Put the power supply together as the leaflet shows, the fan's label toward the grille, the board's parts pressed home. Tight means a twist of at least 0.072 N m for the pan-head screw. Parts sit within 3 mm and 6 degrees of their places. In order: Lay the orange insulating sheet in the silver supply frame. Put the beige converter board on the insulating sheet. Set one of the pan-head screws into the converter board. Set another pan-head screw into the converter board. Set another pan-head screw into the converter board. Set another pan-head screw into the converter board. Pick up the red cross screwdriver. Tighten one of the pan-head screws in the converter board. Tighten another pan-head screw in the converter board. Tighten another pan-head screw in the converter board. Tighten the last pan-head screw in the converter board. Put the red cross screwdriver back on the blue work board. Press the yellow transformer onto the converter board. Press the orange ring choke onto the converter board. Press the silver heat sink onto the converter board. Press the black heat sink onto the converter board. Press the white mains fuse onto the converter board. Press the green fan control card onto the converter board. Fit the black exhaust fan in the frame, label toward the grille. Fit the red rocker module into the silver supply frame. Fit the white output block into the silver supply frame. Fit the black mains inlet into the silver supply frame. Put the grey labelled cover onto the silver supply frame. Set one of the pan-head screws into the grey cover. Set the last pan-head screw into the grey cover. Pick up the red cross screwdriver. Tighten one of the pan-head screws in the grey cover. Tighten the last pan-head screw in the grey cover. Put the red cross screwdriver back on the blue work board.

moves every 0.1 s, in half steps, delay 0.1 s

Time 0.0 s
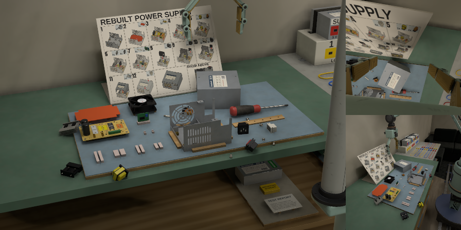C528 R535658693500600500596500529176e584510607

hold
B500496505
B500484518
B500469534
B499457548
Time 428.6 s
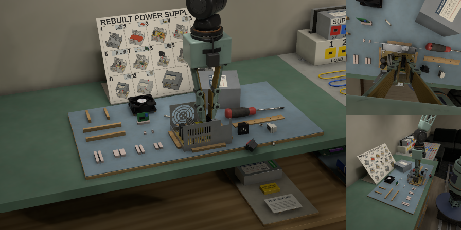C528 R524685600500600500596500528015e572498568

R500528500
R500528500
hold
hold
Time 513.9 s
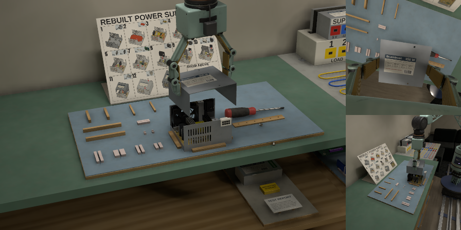C528 R519664598501600502594499535149e632551578

R495514482497512502500
R499508498
R501502502498500501500
hold
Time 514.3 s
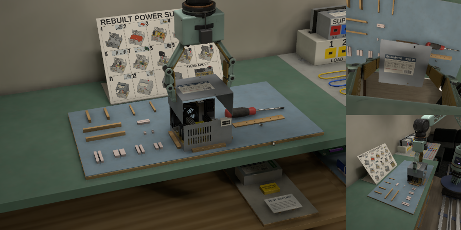C528 R519666596500600500596500530149e632552578

hold
R500500500
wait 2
R500504500
R498508501
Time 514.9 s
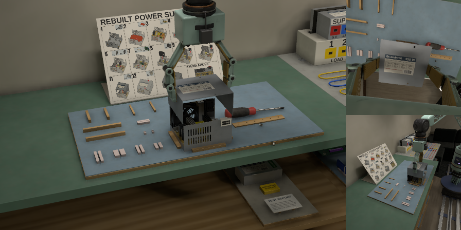C528 R519666596500600500596500530149e632552578

R498512501
R500510500
R500508500
R500504500
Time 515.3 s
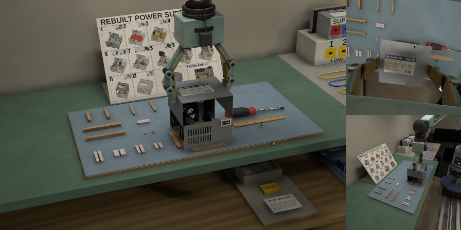C528 R519669596500600500596500530149e631553578

R500502500
hold
hold
R500502500
R500506500
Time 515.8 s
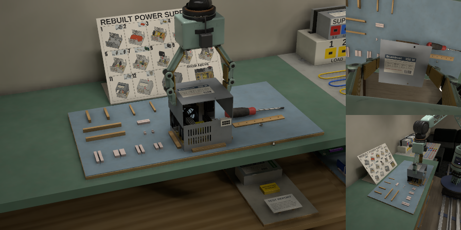C528 R519669596500600500596500530149e631553578

R500514500
R500522500
R500532500
R500536500
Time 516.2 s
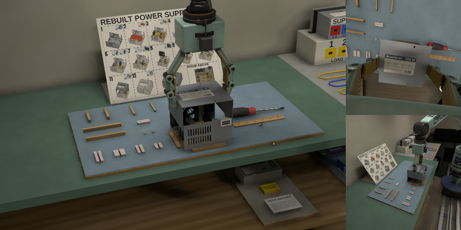C528 R519673596500600500596500530149e630555578

R500538500
R500536500
R500534500
R500530500
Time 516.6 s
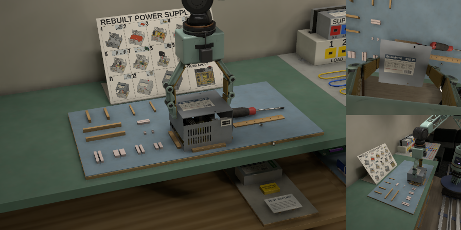C528 R519682596500600500596500530149e628558578

R500518500
R500508500
hold
hold
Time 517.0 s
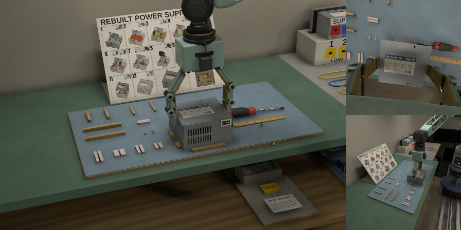C528 R519686596500600500596500530149e628559578

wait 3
R500500500
R500502500
R500502500
R500502500
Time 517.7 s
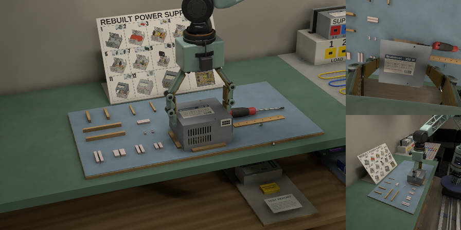C528 R519686596500600500595500530149e627559578

hold
R498502501
hold
hold
R500500500500500500500
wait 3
R500500500500500500515
hold
hold
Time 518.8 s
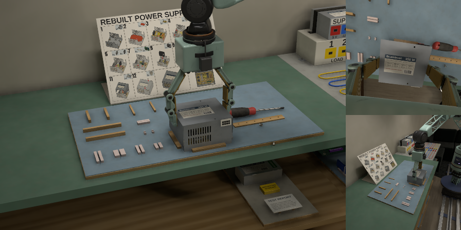C528 R519686596500600500596500530149e627559579

hold
hold
hold
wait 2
R500490500
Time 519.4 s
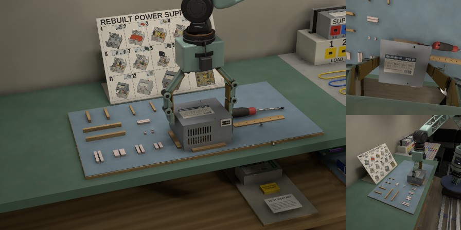C528 R519686596500600500596500530164e627559579

R500476500
R510452501
R524436505500496500481
R550434511500494500500
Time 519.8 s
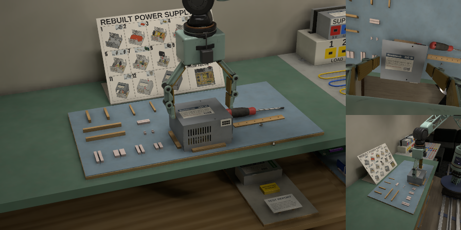C528 R521677596500600500595500531164e631553578

R573442516500492500460
R589450519499490498464
R593458518501490497460
R592474517500490496469
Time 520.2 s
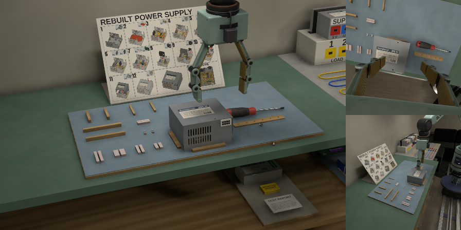C528 R539666601498600500593501537117e646533580

R593488518500490496463
R590514520500492496500
R583538517500492496466
R567564513500492496500
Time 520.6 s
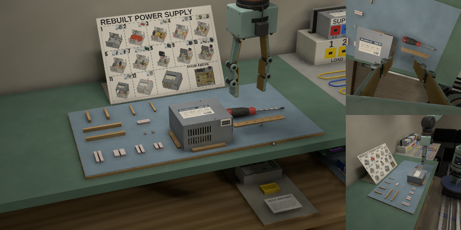C528 R558668604498600500590502544071e657521582

R552580510500494496460
R533588506500496496460
R523584503500496496473
R513562502
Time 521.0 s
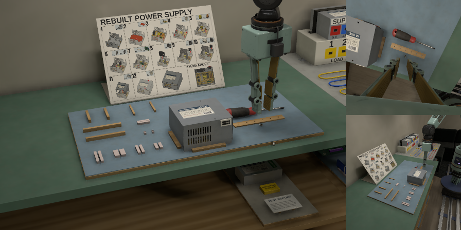C528 R567686606500600500588500547016e654525584

R507540501
R503516501
hold
R500500500
